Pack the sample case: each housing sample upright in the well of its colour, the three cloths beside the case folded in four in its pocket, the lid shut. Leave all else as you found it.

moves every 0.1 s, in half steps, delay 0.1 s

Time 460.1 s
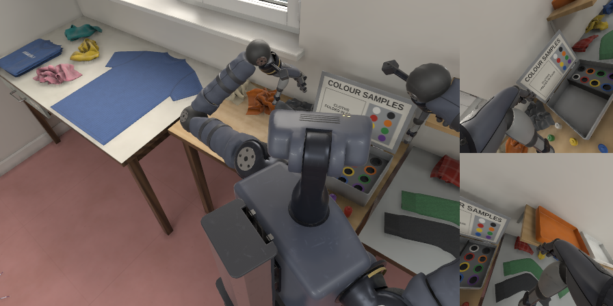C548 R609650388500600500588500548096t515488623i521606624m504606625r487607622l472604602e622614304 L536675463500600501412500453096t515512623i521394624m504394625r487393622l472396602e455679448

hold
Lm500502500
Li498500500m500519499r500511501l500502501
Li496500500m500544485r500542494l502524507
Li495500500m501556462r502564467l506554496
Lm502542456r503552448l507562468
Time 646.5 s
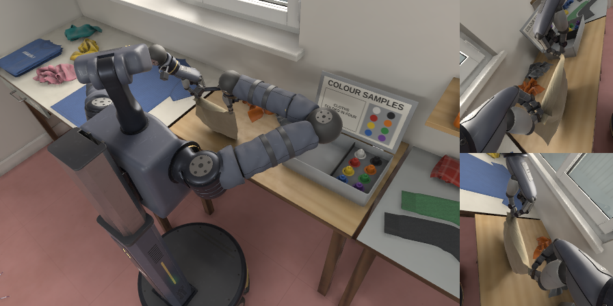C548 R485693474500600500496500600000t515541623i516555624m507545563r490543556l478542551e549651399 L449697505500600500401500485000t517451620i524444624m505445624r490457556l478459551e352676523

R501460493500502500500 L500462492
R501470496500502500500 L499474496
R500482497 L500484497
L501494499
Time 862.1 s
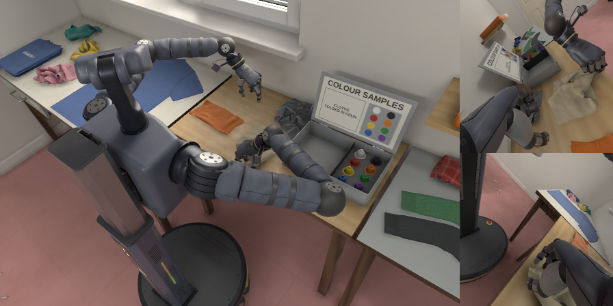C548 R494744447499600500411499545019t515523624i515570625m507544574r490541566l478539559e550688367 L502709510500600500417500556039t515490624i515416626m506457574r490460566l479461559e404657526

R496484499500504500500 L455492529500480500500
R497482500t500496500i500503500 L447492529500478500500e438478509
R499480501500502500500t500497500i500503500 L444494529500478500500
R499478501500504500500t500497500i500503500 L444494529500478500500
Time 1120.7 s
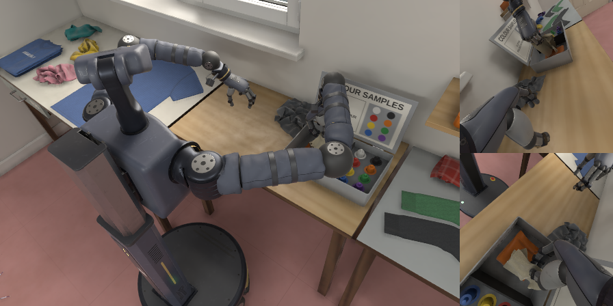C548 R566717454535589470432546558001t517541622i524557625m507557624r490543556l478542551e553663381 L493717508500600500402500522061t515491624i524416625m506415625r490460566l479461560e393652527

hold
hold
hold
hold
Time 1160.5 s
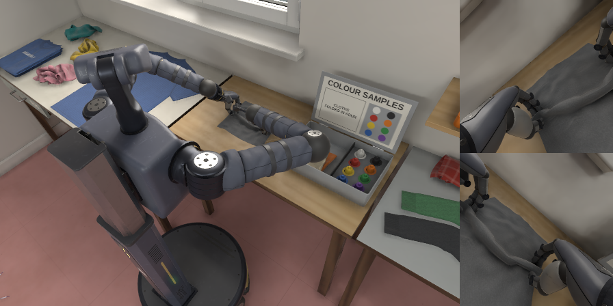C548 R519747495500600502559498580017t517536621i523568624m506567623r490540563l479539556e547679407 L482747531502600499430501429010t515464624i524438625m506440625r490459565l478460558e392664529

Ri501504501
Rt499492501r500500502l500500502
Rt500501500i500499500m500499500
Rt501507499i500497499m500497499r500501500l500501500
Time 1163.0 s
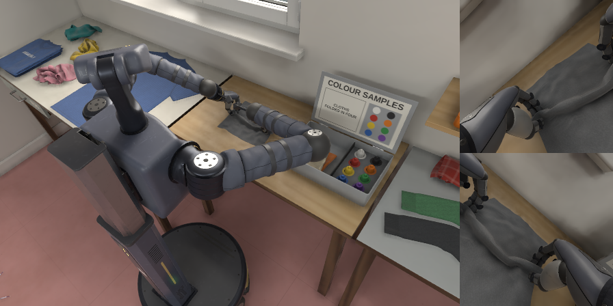C548 R519746495499600501559499580011t515535624i524561625m506561625r490541564l479540557e547678407 L482747531502600499430501429010t515464624i524438625m506440625r490459565l478460558e392664529

R507500510
R506502508
R504504504r500499501
R503504503
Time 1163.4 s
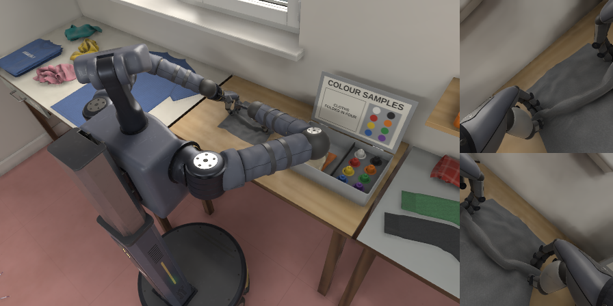C548 R521746497499600501559499580019t515530624i524564625m506564625r490541565l479540559e547677408 L482747531502600499430501429010t515464624i524438625m506440625r490459565l478460558e392664529

R501506501
R500506500
Rl500499500
R500504500
hold
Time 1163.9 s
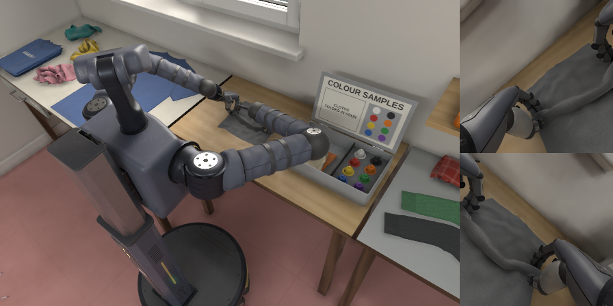C548 R521747497499600502559499580019t515530624i524564625m506564625r490540566l478539559e547678408 L482747531502600499430501429010t516464624i524438625m506440625r490459565l478460558e392664529

Rt501508498i500497499m500496499r500500499
Rt501516495i499493498m500493497r500500497l501501498
Rt502521493i499490497m500490496
Rt501515495r500500497l501501497
Ri499495499r500500497
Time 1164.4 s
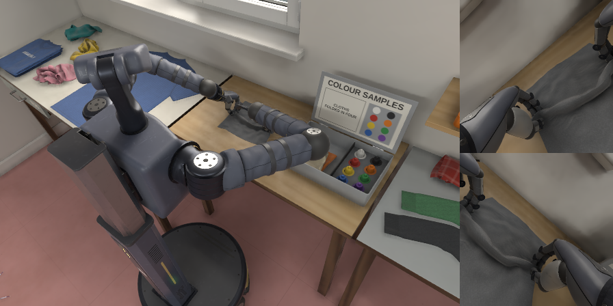C548 R521747497499600501559499580000t516544620i523558623m506558622r490540563l479540557e546678408 L482747531502600499430501429010t515464624i524438625m506440625r490459565l478460558e392664529

Ri499495499m499495499l500500498
Rt501508497r500500497l500500498
Rt500506498l500500498
Rt500503499i500497499m500498499r500501497l500501498
Rt499500501i500498500m500499501r500501497l500501498
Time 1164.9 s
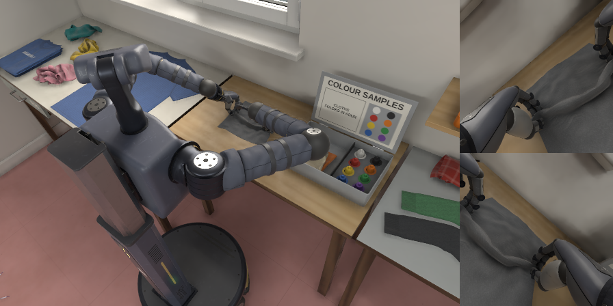C548 R521747497499600502559499580000t516544621i523557624m506556623r490540560l479540554e546678408 L482747531502600499430501429010t515464624i524438625m506440625r490459565l478460558e392664529

Rt499498501i500499500m501500500l500501498
Rt499496502i500500501m501501501r500501499
Rr499501500l501500500
Rt499496502m500501501r500501502l501500502
Rr500500503l500499503
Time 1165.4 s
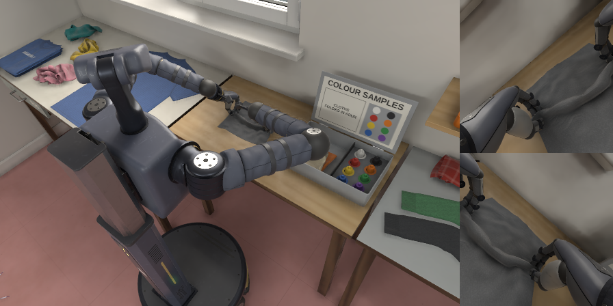C548 R521747497499600502559499580001t516541623i523557625m506557624r490541557l478541552e546678408 L482747531502600499430501429010t515464624i524438625m506440625r490459565l478460558e392664529

Rr500500504l500499503
Rr500499503l500499503
Rt500498500
R499502499t500496500i500502500m500502500r500500502
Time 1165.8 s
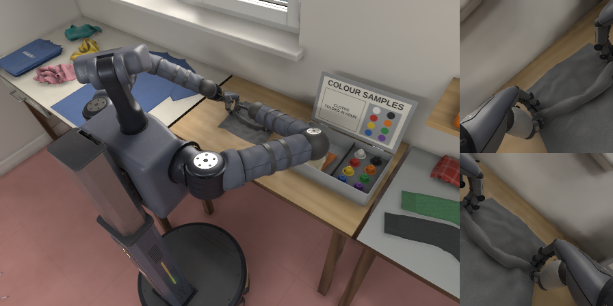C548 R521747497499600502559499580003t515539623i523557625m506557624r490541561l478540556e546678408 L482747531502600499430501429010t515464624i524438625m506440625r490459565l478460558e392664529

Rt500492501i501505501m500505501r500500502l500500502
Rt500491501i501507500m500507501r500499503
Rt500492501m500506501r500500502l500500502
Rt500493501i500505500m500505501r500500502
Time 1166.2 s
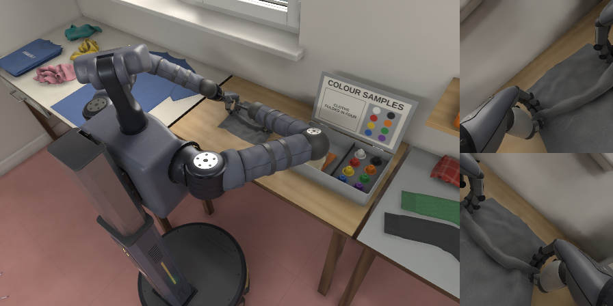C548 R520747497499600502559499580012t515534624i524561625m506561625r490540564l478540558e547678408 L482747531502600499430501429010t516464624i524438625m506440625r490459565l478460558e392664529

Rt499494500i500502500m500504500
Rt499495500
R499504499t500494500i500501500m500505500l501499501
Rt500494501
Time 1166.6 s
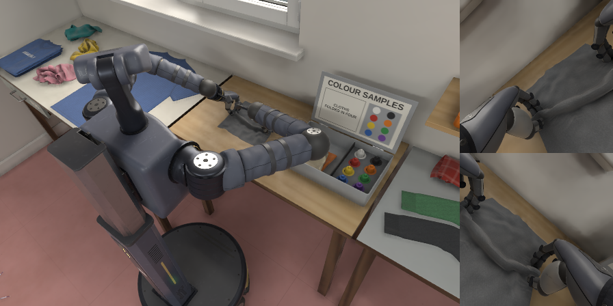C548 R520747497499600502559499580022t515528624i524565625m506566625r490540566l478540559e547678408 L482747531502600499430501429010t515464624i524438625m506440625r490459565l478460558e392664529

Rt500493501i500503500m500506501
Rt500493501
R499504499t500492500i500504500m500506500
Rt500493500
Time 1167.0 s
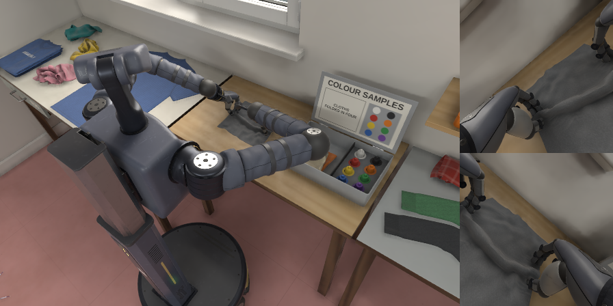C548 R520747496499600502559499580031t515523624i524568625m506571625r490540566l479539560e547678408 L482747531502600499430501429010t516464624i524438625m506440625r490459565l478460558e392664529

R500504497t500492500i500504500m500506500
R500504497i500503500
Rt501493500i500504500m500505500
R499504499t501495500i500503500
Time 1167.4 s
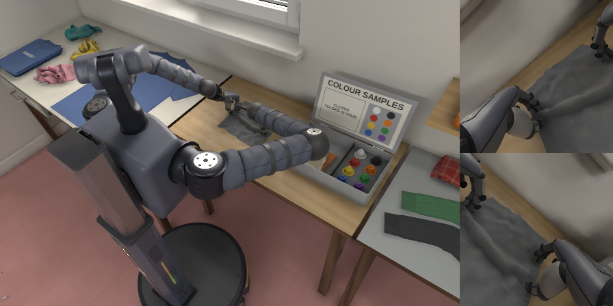C548 R520747496499600502559499580043t515517624i524572625m506576625r490540566l479539560e547678408 L482747531502600499430501429010t515464624i524438625m506440625r490459565l478460558e392664529

Rt501495500i500504500m500505500
R499502499m500504501
Rt500494501i500504500m500505501
R499504499i500503500
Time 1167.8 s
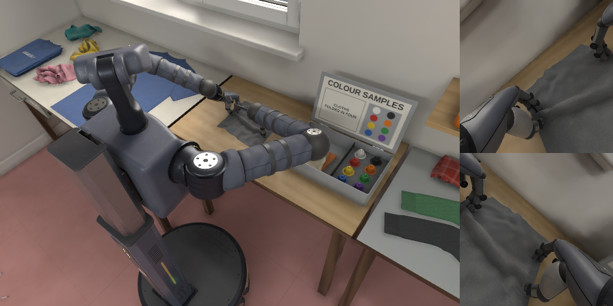C548 R520747496499600501559499580050t515513624i524576625m506580625r490540566l479539560e547678408 L482747531502600499430501429010t515464624i524438625m506440625r490459565l478460558e392664529

hold
Rt500497500
Rt500504500i499497500m500498500l500500499
Rt500511499i499495500m500495499r500500498l500500498
Rt501517497i499492499m500492498r500500497l501500497
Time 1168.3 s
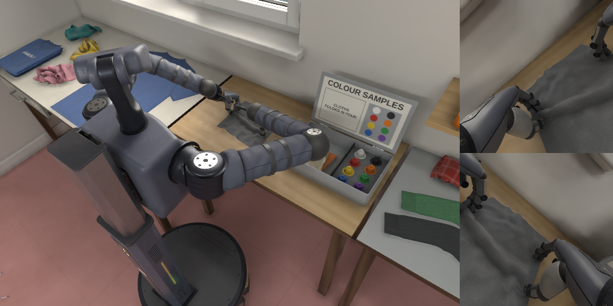C548 R519747496499600501559499580052t515513625i524577625m506581625r490540566l479539559e547678408 L482747531502600499430501429010t516464624i524438625m506440625r490459565l478460558e392664529

Rt501515498m500493499
Rt501507499i500495500m500495500r500500497l501500497
Rt500500501r500500497
Rt500498501l500500498
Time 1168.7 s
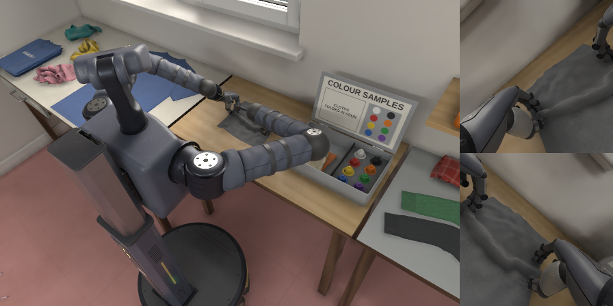C548 R519747496499600502559499580030t516527623i523570625m506573624r491540562l480539556e547678408 L482747531502600499430501429010t515464624i524438625m506440625r490459565l478460558e392664529

R500502500m500499501r500501498l500501498
Rt499498501r499501499l500501499
Rt499497501r499501500l500501500
Ri501499500m500499500r500500502l500500502
hold
Rr500500502l500500502
Rt500501500i500498500m500498500r500500502l500500502
Rt500505499i499496499m500496499r500500501l500500501
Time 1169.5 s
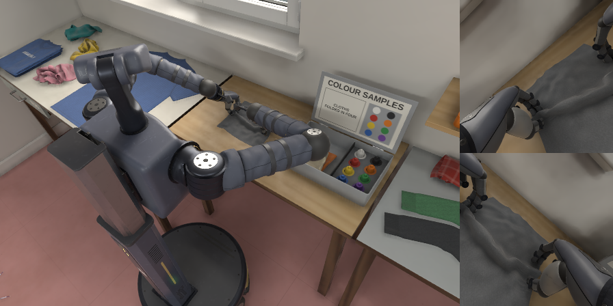C548 R519747496499600502559499580029t515526624i524568625m506572625r490541562l479540556e547678408 L482747531502600499430501429010t515464624i524438625m506440625r490459565l478460558e392664529

Rt501510498i499494499m500494499r500501498l500500498
Rm500495499r500500497
Rt501508498i500495499m500495499l501501498
Rt500506498i500496499m500496499r500500497l501501498
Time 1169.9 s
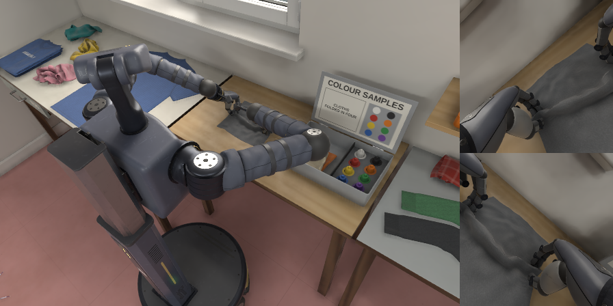C548 R519747495499600501559499580016t516533622i523563624m506566624r490541561l478540555e547678408 L482747531502600499430501429010t515464624i524438625m506440625r490459565l478460558e392664529

Rt500505499i500496500m500496500l501501498
Rr500501497
Rt500504500i499497500m500497500l500500498
Rt500505499i499496499m500496499r499501498
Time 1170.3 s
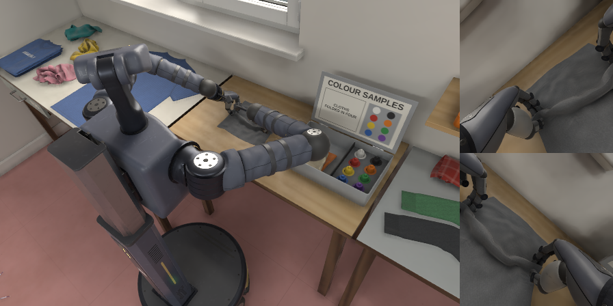C548 R519747496499600502559499580006t516540621i523559624m506562623r490541558l479541553e547678408 L482747531502600499430501429010t515464624i524438625m506440625r490459565l478460558e392664529

Rt500506499i499495499m500496499l499501499 Lt500499500i500501500
Rt501509497i500494498m500494498r499501499 Lt501491497i499505499m500504498r500500499l501500499
Rt501510496i500493498 Lt502481493i498510497m500508496r500500497l501500498
Rt501510496i499492498m500495499 Lt503476490i498512496m500511495
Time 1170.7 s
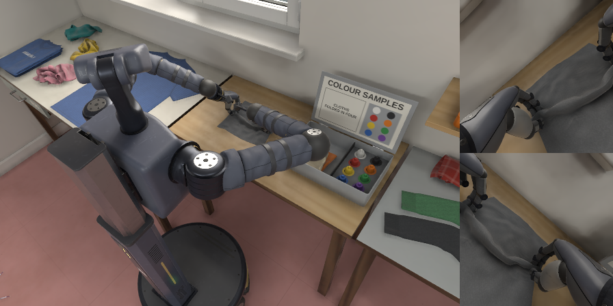C548 R519747496499600502559499580000t517542621i523557624m506558623r490542556l478542551e547678408 L482747530502600499430501429008t516462623i523439625m506440624r490459565l478460558e392664529

Rt500510496m500496499l501500499 Lr500500497l501500498
Rt500511496m500496499 Li499510497m499509497r500500497l500500498
Rt500512495i499491497m499495498 Lt502482491l500500498
Li499511496m499510496r500500497l500500498
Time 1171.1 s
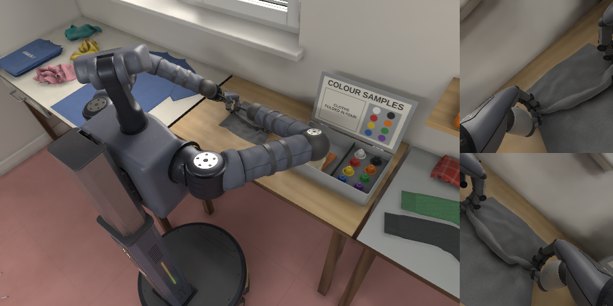C548 R519747496499600502559499580000t517542621i523556624m506556623r490543556l478542551e547678408 L482747531502600499430501429000t516456622i523442624m506444623r490460560l479460555e392664529

Rt501513495 Lt502481491i498511496l500499498
Lt502480491m500510496r500499497l500499498
Ri498491497m500496499 Ll500499498
Li498512495
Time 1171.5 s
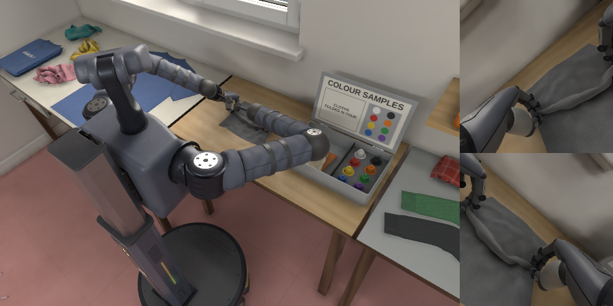C548 R519747496499600502559499580000t517543622i524556625m505554623r490543556l478542551e547678408 L482747530502600499430501429000t517456622i523442624m507444624r490459557l478459552e392664529

Li499512496m499511495r499499499l500499499
R500500500t500514495i498490497m500495498 L500500500
R500496500 L500498500t502479490r499499499
R501492501 L500492500r500499499
R501488501t501515494i497489496m500494498 L499486499i497512495
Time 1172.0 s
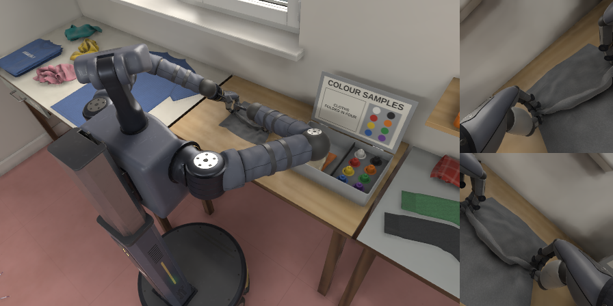C548 R520746496499600501559499580000t517543623i524555625m505553623r490543556l478542551e547678408 L482746530502600499430500429000t517457622i524443625m507444624r490458556l478458551e392664529

R501482501 L499482499
R501480501t501516493 L499480499r500499500
R503480500501500499500i498488495m500494497 L499480499503500497500e494484500
R503482500503500497500 L499480499504500496500
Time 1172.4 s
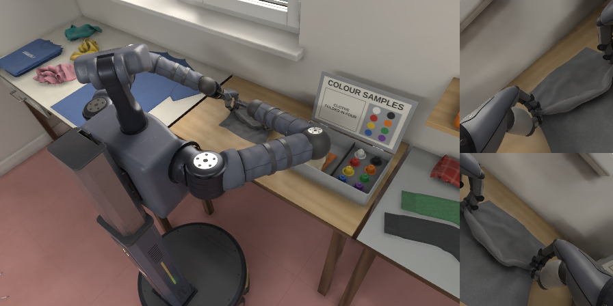C548 R520743496499600502559499580000t516542623i523555626m506553624r490543556l478542551e547676408 L482743530502600499430501429000t517457622i523443625m507444624r490457556l478458551e391662529

R501480501506500494500 L497480497504500496500
R501480501507500496500 L496482499504500496500
R501482501506500497500 L497484500504500496500
R501486501506500497500 L499486499506500497500
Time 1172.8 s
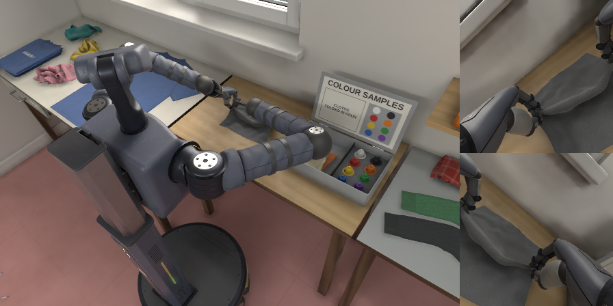C548 R521739496502600505559494580000t517542623i524555625m506553624r490543556l478542551e548675407 L481739530506600503430506429000t517457622i523443625m507444624r490457556l478458551e389660529

R503490500 L500490497
R501494499501500499500 L499494499503500497500
L500496500
hold
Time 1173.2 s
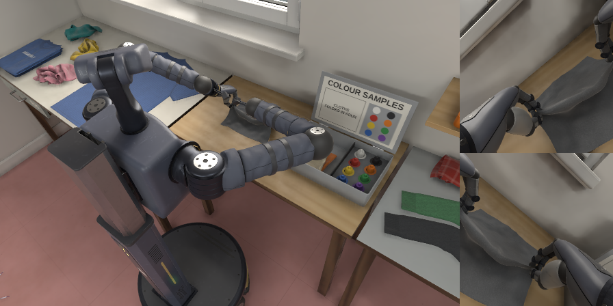C548 R521737496504600508559492580000t517542623i524555625m506553624r490543556l478542551e548675406 L481737530508600505430509429000t517457622i523443625m507444624r490457556l478458551e388660529

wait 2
R501502501
R501502504
R503506506499500501500
R506508508e497496509
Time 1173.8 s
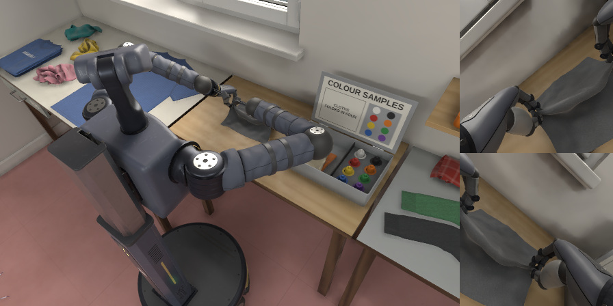C548 R521737497504600508559492580000t517542623i524555625m506553624r490543556l478542551e548675406 L481737530508600505430509429000t517457622i523443625m507444624r490457556l478458551e388660529

R507510513497500503500
R506512514496500501500
R507514513496500501500
R506516511497500503500
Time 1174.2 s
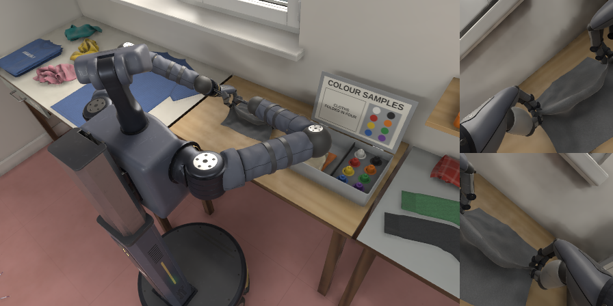C548 R522739499502600505559494580000t517542623i524555625m506553624r490543556l478542551e547674408 L481737530508600505430509429000t517457622i523443625m507444624r490457556l478458551e388660529

R506516511496500504500
R504516510496500504500
R504516510497500503500
R504516507497500500500
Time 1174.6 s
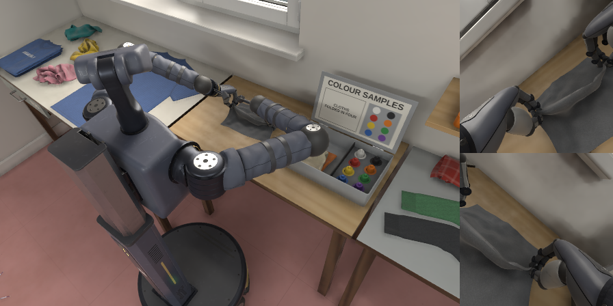C548 R524743502499600502560499580000t517542623i524555625m506553624r490543556l478542551e546676411 L481737530508600505430509429000t517457622i523443625m507444624r490457556l478458551e388660529

R504516507497500500500
R501514504
R500510503
R500508500
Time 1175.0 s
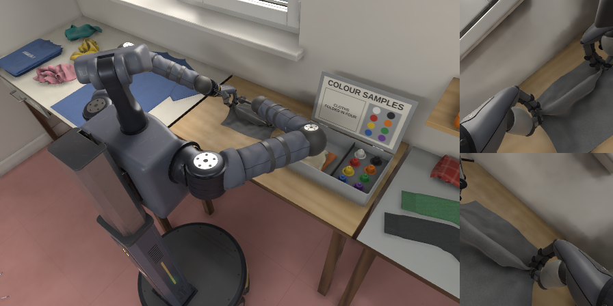C548 R524746503499600500560500580000t517542623i524555625m506553624r490543556l478542551e545678412 L481737530508600505430509429000t517457622i523443625m507444624r490457556l478458551e388660529

R499506499t500510496i498493497m500498498r500500502l500499501
R499506496t499500500i499500499m500503501r501497504l501498505
R497506494t498487502i500509500m501511502r500498508l500499506
Rt498490502i500505500m501507502l501498507
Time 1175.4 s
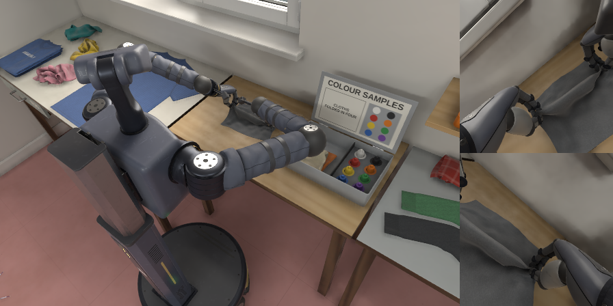C548 R524747503499600501559500580000t516543622i523556625m506555624r490541559l478540553e545678412 L481737530508600505430509429000t517457622i523443625m507444624r490457556l478458551e388660529

R499504496t499481502i500512500m501513501r500500505
R497504494t499486502i500503500m500504500
Rt499480501i500507500m500508500r500500502l500500501
R499506496i500502500m500502500r500500501
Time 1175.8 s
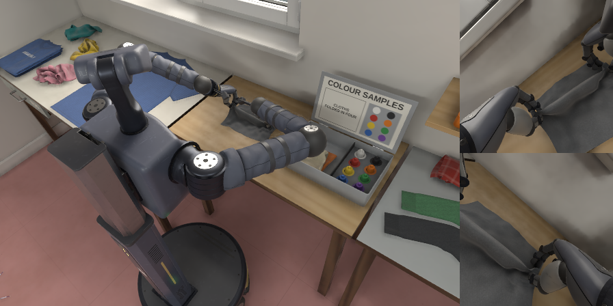C548 R523746502499600501559500580020t515531624i524566625m507566625r490540565l479539559e545678412 L481737530508600505430509429000t517457622i523443625m507444624r490457556l478458551e388660529

R499506496t500482500i500506500m500506500
R497506494
R497506494t501487499i500506500m500506500
R497506494t501489499i500506500m500506500
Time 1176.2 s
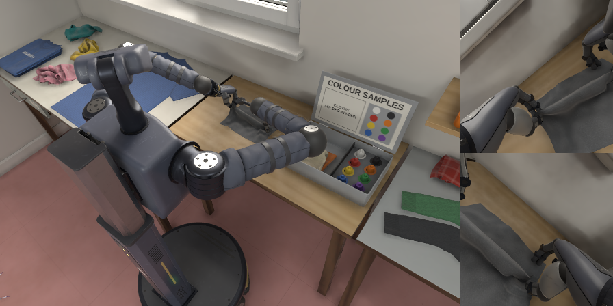C548 R523746502499600501560500580040t515516624i524571625m507571625r490540566l479539559e545678411 L481737530508600505430509429000t517457622i523443625m507444624r490457556l478458551e388660529

Ri500505500
R497504497t500492500i500507500m500508500
R497504497t500496501i500507501m499508501
Rt500494500i500501500m499501500
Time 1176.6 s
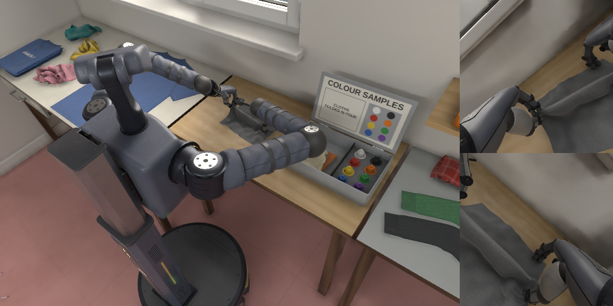C548 R523747501499600501560500580055t515506623i523576625m507576625r490540566l479539559e545678411 L481737530508600505430509429000t517457622i523443625m507444624r490457556l478458551e388660529

R499504496t500504501i500504500m500504501
Rt500505501i500506500m500506501
R499504496i500507500m500507500
R499504496t500502500i500509499m500510500
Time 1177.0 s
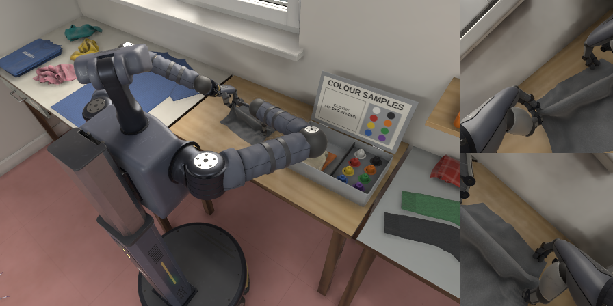C548 R522747501499600501559500580061t515506624i523583626m506582625r490540566l479539559e545678411 L481737530508600505430509429000t517457622i523443625m507444624r490457556l478458551e388660529

Ri501507499m500508500
R500504497t500497500i500506500m501510500
R499504496t500496500i500501500
Rt500495500m500507500
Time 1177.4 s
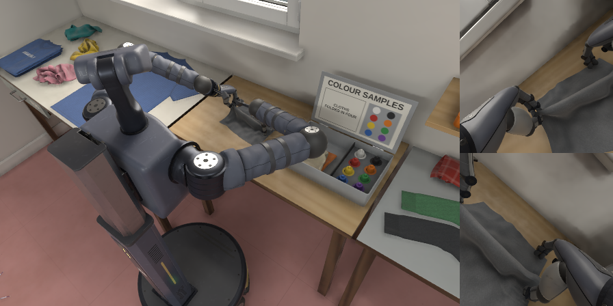C548 R522747500499600501559500580070t515506624i524591625m506591625r490540566l479539559e546679410 L481737530508600505430509429000t517457622i523443625m507444624r490457556l478458551e388660529

R497504497t500494500i500501500m500506500
R497504497t500494500
Rt500495500m500503501
Rm500501501
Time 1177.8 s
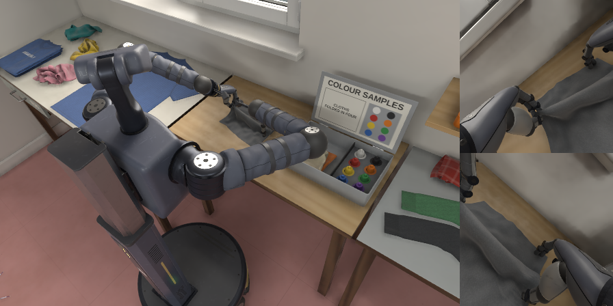C548 R521747500499600501559500580078t515501624i524592625m506596624r490540566l479539559e545679410 L481737530508600505430509429000t517457622i523443625m507444624r490457556l478458551e388660529

R501502499m500500501
Rt500504501i500497501m500498501
Rt500508501i500495501m500497501r500500499l500500499
R503504500499500501500t500506500i500497500m500497500
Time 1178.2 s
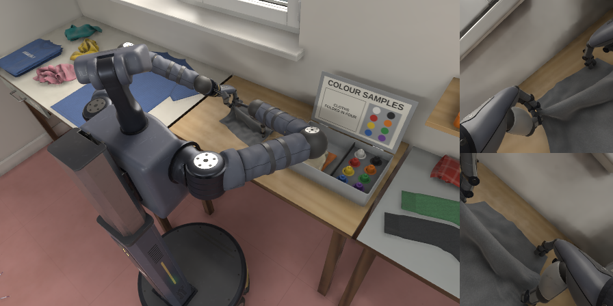C548 R521747500499600501559499580077t515501625i524590626m506596625r490540566l478539559e546679410 L481737530508600505430509429000t517457622i523443625m507444624r490457556l478458551e388660529

R504504501t500499500i500503500m500499500l501500500
R504504501497500503500t500494500i500508500m500501500r500500501
R503504503t500493500i500507500e499494504
R504504504t500493499i500506499m500504500e499494504
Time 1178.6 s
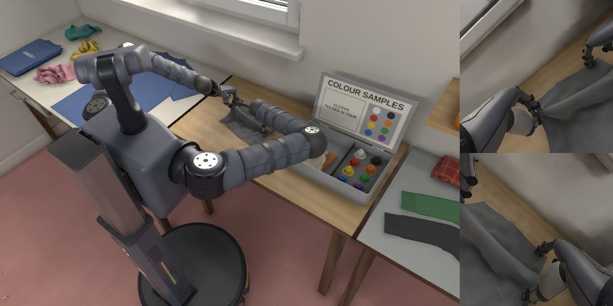C548 R521747500498600500559501581080t515500625i524594626m507595625r490540566l479539559e546679410 L481737530508600505430509429000t517457622i523443625m507444624r490457556l478458551e388660529

Rt500495499i500505499m500507500e499496504
R506504503i500504500m500508501
R506504503t500497500i500503500m499508501
R504504504t500497500i500502500m499507500
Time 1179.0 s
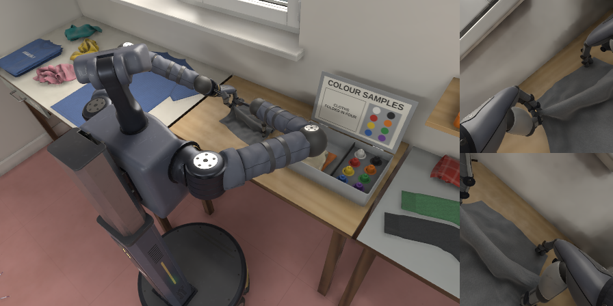C548 R522747501499600500559501581092t515494624i524601625m507601625r490540566l479539559e545677411 L481737530508600505430509429000t517457622i523443625m507444624r490457556l478458551e388660529

R503506503t500497500i500503500m499507500
R503506503t500498500m500506500
R503504503t501497499i500503499m500506500
R503504503
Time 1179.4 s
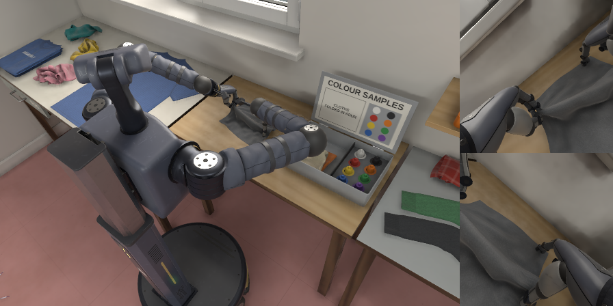C548 R523747502499600500559500580096t515490624i524604625m506609625r490540566l479539559e545677412 L481737530508600505430509429000t517457622i523443625m507444624r490457556l478458551e388660529

R503504503
R503504503t500499500m500500501
Rm500499501
Rm500498500
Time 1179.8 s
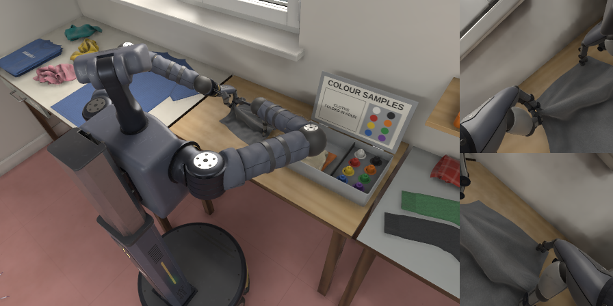C548 R523747502499600500559500581096t515488623i524605624m506611625r490540566l479539559e545677412 L481737530508600505430509429000t517457622i523443625m507444624r490457556l478458551e388660529

Rm501497500
Rm501496500
R500500497500500500500
R500496497i500497501m500496501
R499492499501500499500t500502501i500499501m500495501
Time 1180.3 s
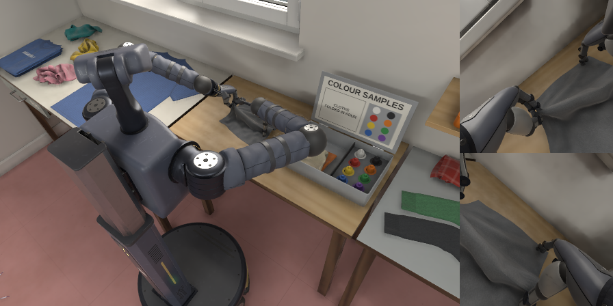C548 R523747502499600501559500581096t515488623i524605624m507608625r490540566l479539559e545678412 L481737530508600505430509429000t517457622i523443625m507444624r490457556l478458551e388660529

R497490497504500499500t500504501i500496501m499494500
R496492496i500495501m500498500
R496496493t500510502i499490501m500495500r500500497l500500498
R496498493t500503501i500499500m500499500r499500500l500500501
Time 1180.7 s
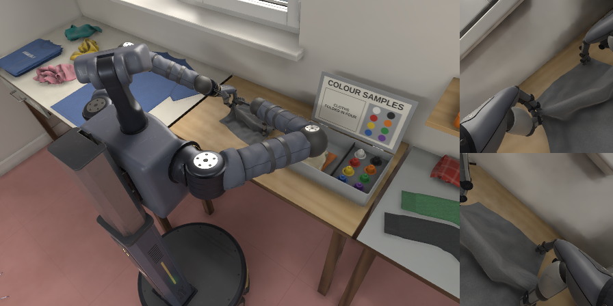C548 R523745501500600503559498581095t515492624i524600626m506603625r490540566l479539559e546677411 L481737530508600505430509429000t517457622i523443625m507444624r490457556l478458551e388660529

R494500494t500508501i500498500m500495500r500500499l500500499
R496500496t500500499r500500501l500500501
R496500496t499500500i500499500m500499500
R497500494t500506501i500495500m500495500r500500499l500500499
